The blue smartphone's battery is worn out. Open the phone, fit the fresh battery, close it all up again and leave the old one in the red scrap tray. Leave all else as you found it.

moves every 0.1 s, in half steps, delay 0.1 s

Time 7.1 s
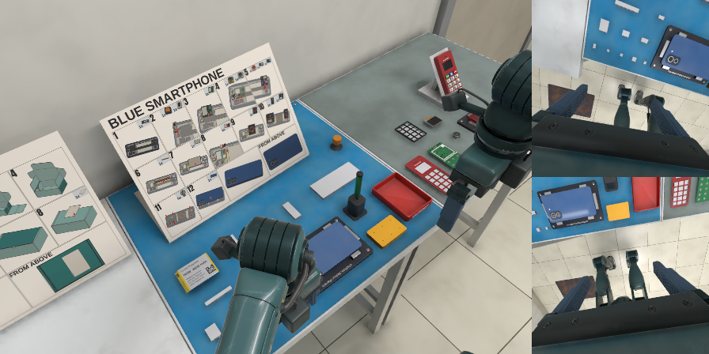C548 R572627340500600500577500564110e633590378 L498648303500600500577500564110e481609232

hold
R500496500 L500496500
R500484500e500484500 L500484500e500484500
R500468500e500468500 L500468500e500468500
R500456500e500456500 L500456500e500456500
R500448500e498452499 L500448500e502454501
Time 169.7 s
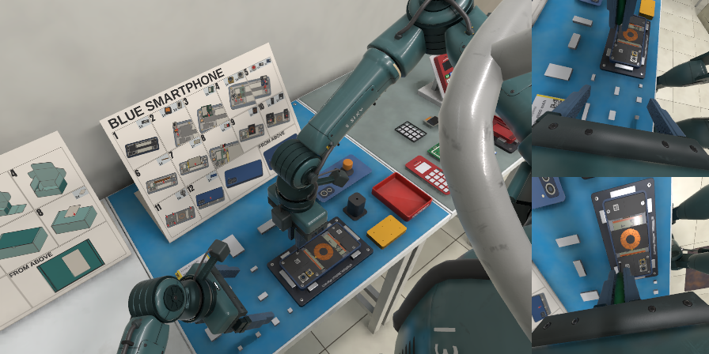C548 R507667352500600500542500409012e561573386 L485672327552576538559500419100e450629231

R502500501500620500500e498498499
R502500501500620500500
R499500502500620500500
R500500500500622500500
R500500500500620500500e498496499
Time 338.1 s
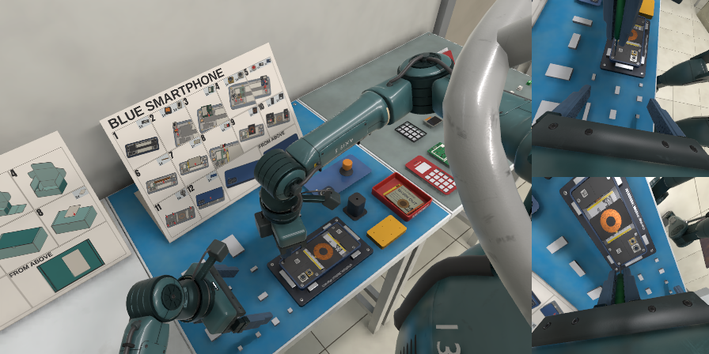C548 R501666346500600500542500409012e563602386 L484672327553576537558500418100e453632231

R516496477500386500500
R516498477500388500500e496482502
R516500474500388500500e496484502
R516500474500388500500e494488500
R516502474500386500500e493490499
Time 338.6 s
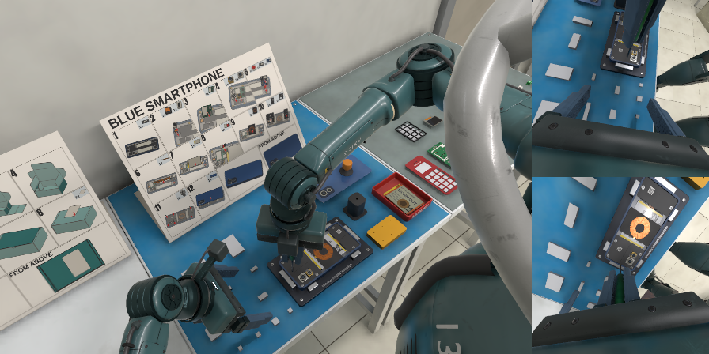C548 R505665340499600500599501488012e562599387 L484671327553576537558500418100e453632231

R514504477500386500500e490484499
R511504483500388500500e491488498
R509504486500388500500e490488497
R506504490500388500500
R502504494500388500500
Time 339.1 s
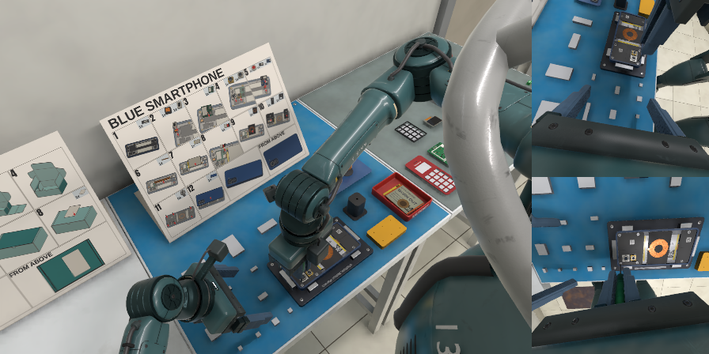C548 R508666334499600500553501585012e560595386 L484672327553576537558500418100e453633231

R501502498500386500500
R500500500500386500500
R500500500500394500500
R500500500502434501500
hold
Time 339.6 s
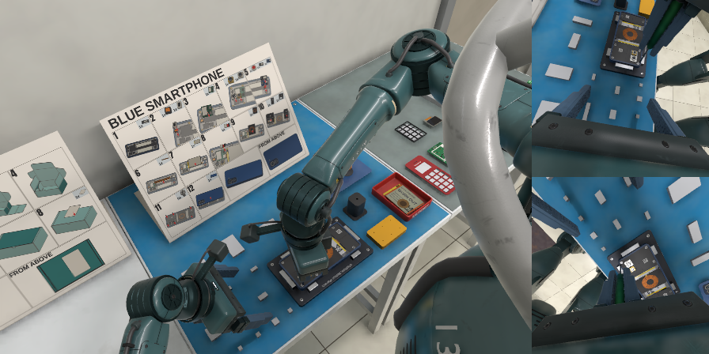C548 R508667334500600499465501594012e559592386 L484672327553576537558500418100e453632231

R500500500500496500500
hold
hold
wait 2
R500502500
hold
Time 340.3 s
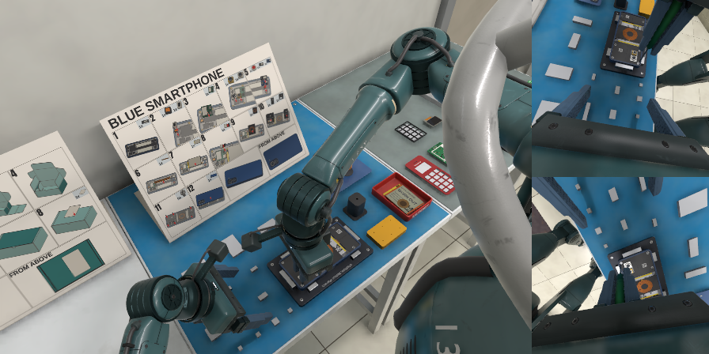C548 R508667334500600500455500589012e559592386 L484672327553576537558500418100e453632231

hold
hold
hold
hold
R500500503
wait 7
R499498502
R499500502
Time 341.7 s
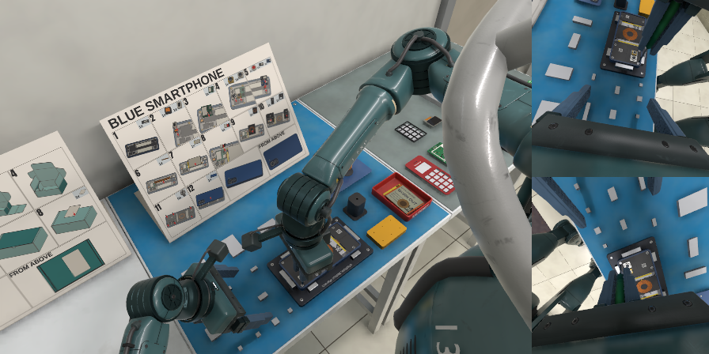C548 R508667334500600500455500589012e559592386 L484672327553576537558500418100e453632231

hold
R500502500
R500504500
hold
R500504500
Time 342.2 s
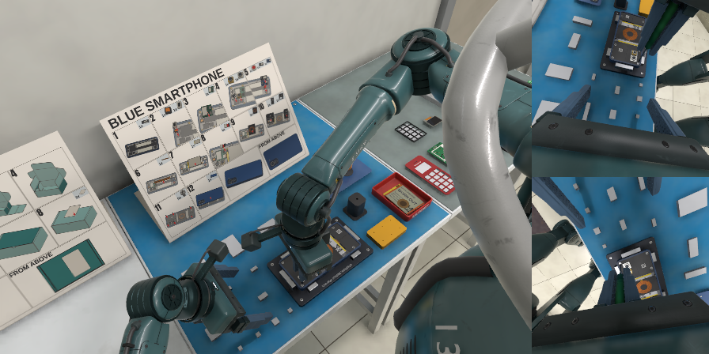C548 R508667334500600500455500589012e559592386 L484672327553576537558500418100e453632231

hold
R501502498
hold
R500502500500506500500
R500502500501548498500
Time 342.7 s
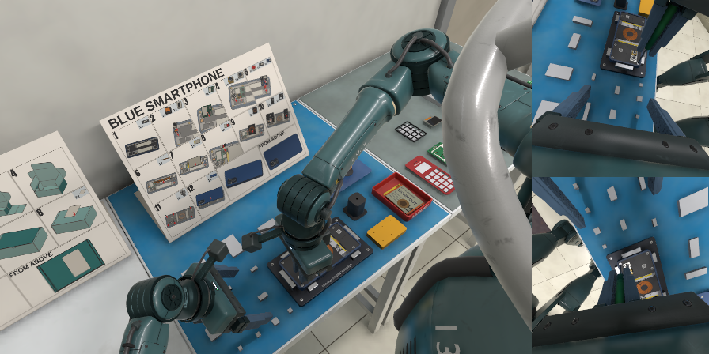C548 R508668334500600500456500590012e559593386 L484672327553576537558500418100e453632231

R500502500501592498500
R502502501500616500500
R502502501499620502500e506512500
R502502501500622500500
R499502502498622499500
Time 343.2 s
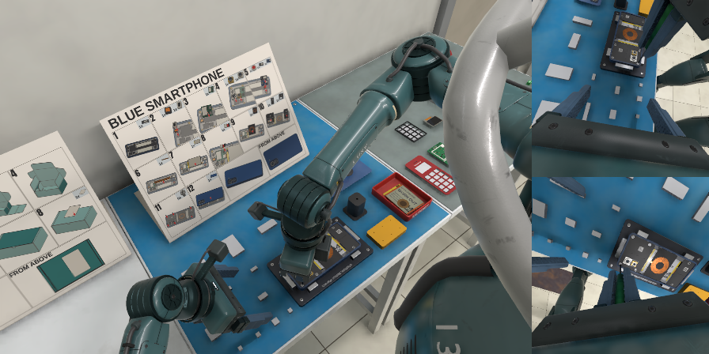C548 R508668334499600500540500592012e560596386 L484671327553576537558500418100e453632231

R499502502498622499500
R500502500499620502500
R500502500502620501500
R500502500500620500500
R502502501499620502500
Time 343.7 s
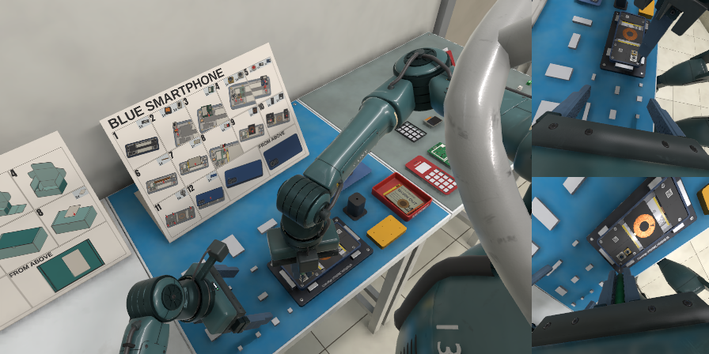C548 R508668335500600500600500495012e562602386 L484672327553576537558500418100e453632231

R503502500499622502500
R501502498500622500500e507520498
R501502498500620500500
R498502499500620500500
R498502499500622500500
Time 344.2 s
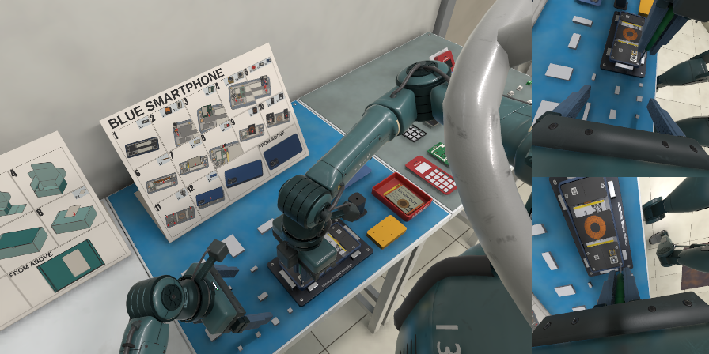C548 R509668334500600500541500409012e564607385 L484672327553576537558500418100e453632231

R498502499499622502500
R498502499499620502500e507520495
R498502499499620502500
R498502499500622500500
R498502499500622500500
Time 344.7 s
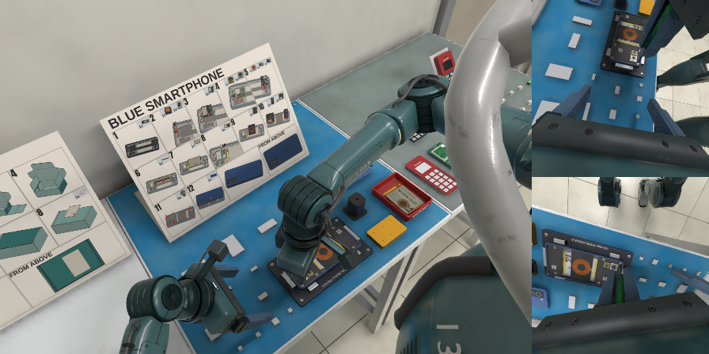C548 R509668334500600500447500415012e565612384 L484672327553576537558500418100e453632231

R500502500500620500500
R499502502500620500500
R499502502500618500500
R499502502500602500500e505520491
R499502502500580500500
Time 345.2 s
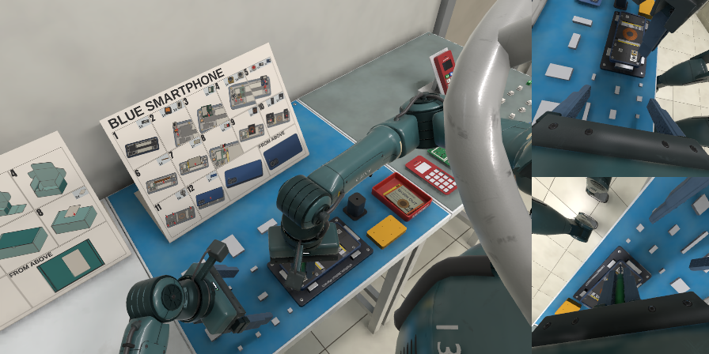C548 R508668334500600500400500507012e567619381 L484672327553576537558500418100e453632231

R499502502500546500500
hold
R500502500
hold
R500500500
R500496500500500500500
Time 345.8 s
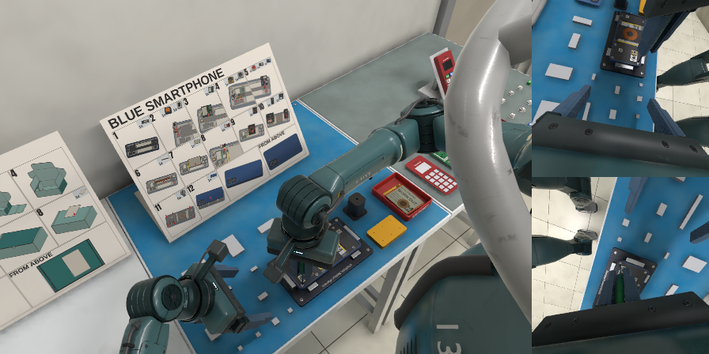C548 R508668334500600500406500534012e567621380 L484672327553576537558500418100e453632231

R500490500500492500500
R500490500500452500500
R500496500500410500500
R500500500500388500500
R502500501500384500500
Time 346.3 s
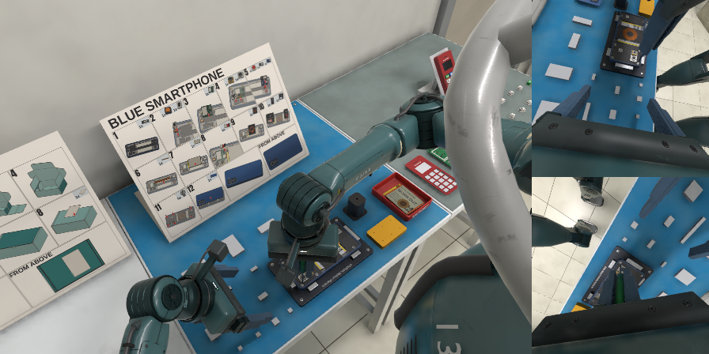C548 R508667334500600500400500492012e566618382 L484672327553576537558500418100e453632231

R502500501500384500500
R500500500500384500500
R500500500499384502500e494470510
R499498502499384502500
R500498500500384500500
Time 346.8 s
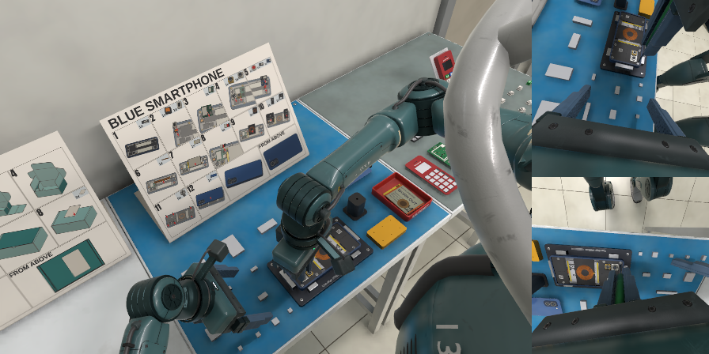C548 R509667334500600500448500414012e565612384 L484672327553576537558500418100e453632231

R500500500500384500500
R502500501500384500500
R500500503500384500500
R499500502502384501500
R500500500500384500500
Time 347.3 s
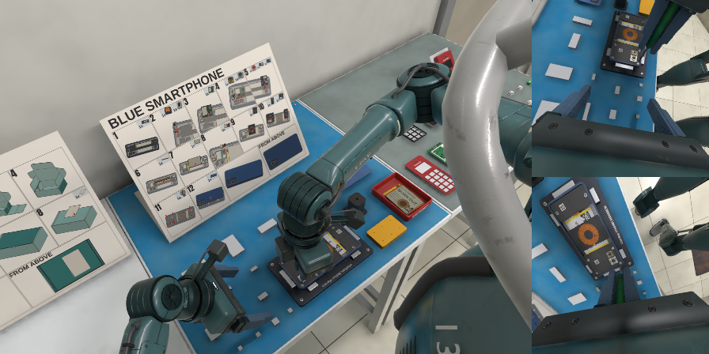C548 R509667335500600500558500418012e563606386 L484671327553576537558500418100e453632231

R500498500500382500500
R500498500500382500500e496476505
R499500502500384500500
R500500500500384500500
R498500499500384500500
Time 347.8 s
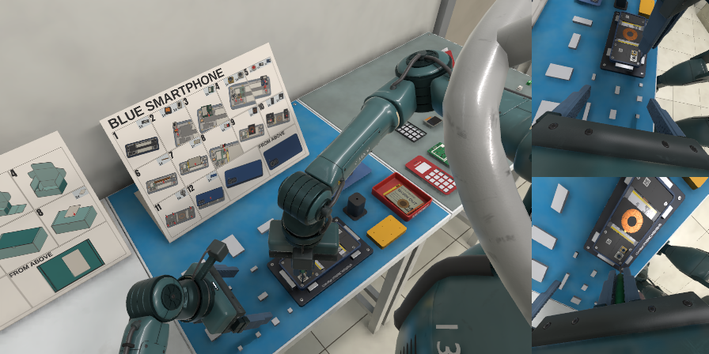C548 R509667335500600500600500500012e562601386 L484671327553576537558500418100e453632231

R498498499500384500500
R497498500500384500500
R500500500500384500500e490476499
R500500500500384500500
R500500500500384500500
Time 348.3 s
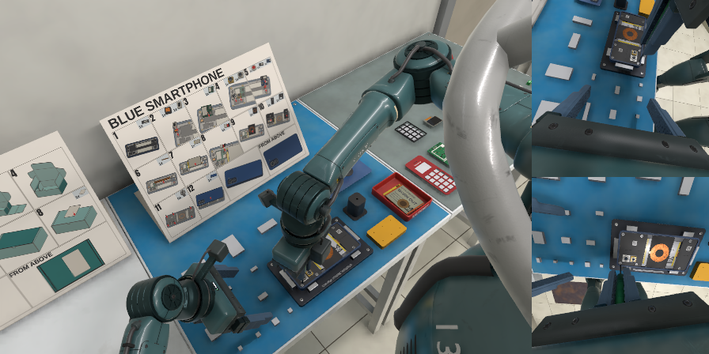C548 R508667335500600499549501587012e561596387 L484672327553576537558500418100e453632231

R498502499500382500500
R498504499502390501500
R500508500502432501500
R503510500500474500500
hold
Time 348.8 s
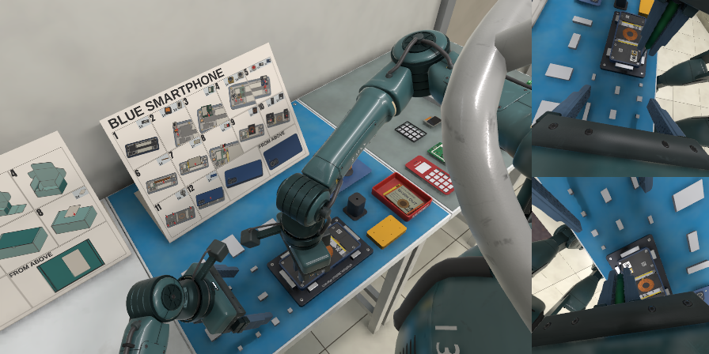C548 R508667334500600500460500592012e559593386 L484672327553576537558500418100e453633231

R500504500500506500500
R500502500500546500500
R500502500500590500500
R500502500500612500500
R500502500498616499500
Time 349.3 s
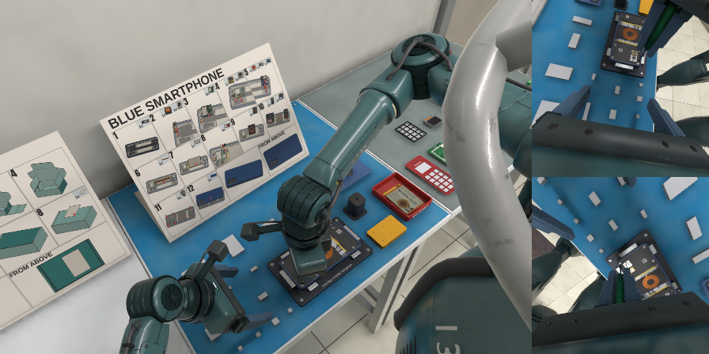C548 R508668334500600500499500600012e560596386 L484672327553576537558500418100e453633231

R500502500497616500500e507512501
R502502501499618502500
R500502500500618500500
R500502500500616500500
R500502500500616500500
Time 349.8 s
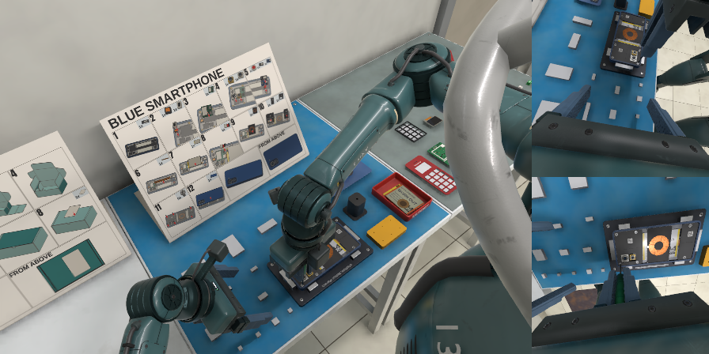C548 R508668335500600500580500559012e561599386 L484672327553577537558500418100e453632231

R500502500499616502500
R499502502499616502500
R498502499500616500500
R498502499500616500500
R498502499500616500500
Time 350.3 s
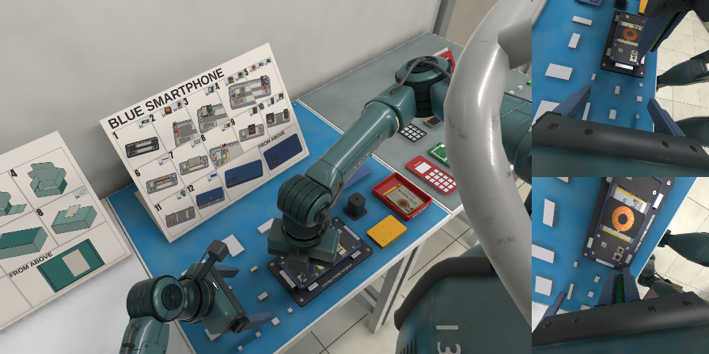C548 R509668334500600500592500460012e563605386 L484672327553576537558500418100e453632231

R500502500499616502500
R499502502500616503500e508518496
R499502502502616501500
R499502502500616500500
R499502502500616500500
